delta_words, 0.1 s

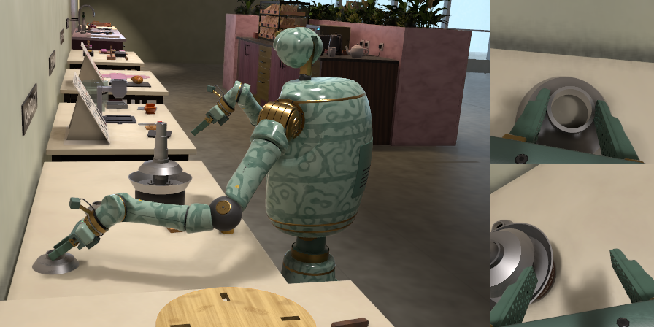R -149 442 2221, -70 70 12, 18 1 98, 83. L -478 667 1559, -79 62 -6, -6 1 100, 49. Base. Camera 708, 1 24 97, 100 -5 0

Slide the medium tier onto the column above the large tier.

R right 0 L up 5 tipaway 0 close 10 B500500500
